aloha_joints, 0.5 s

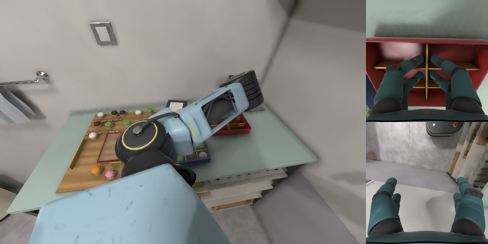R joints 112 47 -97 96 -74 97 140, 484 -204 244, 0 0 -100, 0 100 0, 112, tips 19 -66 131, 19 66 131, -19 66 131, -19 -66 131. L joints 99 12 127 54 58 65 -70, 512 536 30, 0 0 -100, 97 -25 0, 12, tips 19 14 131, 19 -14 131, -19 -15 131, -19 14 131. Torso joints 676. Base. Head 70 44. Camera 83 78 559, 25 67 -70, 94 -35 0
[1.722, 0.210, 2.221, 0.948, 1.009, 1.138, -1.229, 0.11, 0.019, 0.014, 0.131, 0.019, -0.014, 0.131, -0.019, -0.015, 0.131, -0.019, 0.014, 0.131, 1.951, 0.814, -1.689, 1.677, -1.296, 1.701, 2.437, 1.00, 0.019, -0.066, 0.131, 0.019, 0.066, 0.131, -0.019, 0.066, 0.131, -0.019, -0.066, 0.131, 0.676, 0.000, 0.000, 0.000, 1.215, 0.771]

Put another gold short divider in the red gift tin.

[1.947, 0.111, 2.136, 1.292, 0.997, 1.146, -1.314, 0.11, 0.019, 0.015, 0.131, 0.019, -0.014, 0.131, -0.019, -0.014, 0.131, -0.019, 0.014, 0.131, 1.951, 0.814, -1.688, 1.678, -1.295, 1.701, 2.438, 1.00, 0.019, -0.066, 0.131, 0.019, 0.066, 0.131, -0.019, 0.066, 0.131, -0.019, -0.066, 0.131, 0.676, 0.000, 0.000, 0.000, 1.212, 0.771]
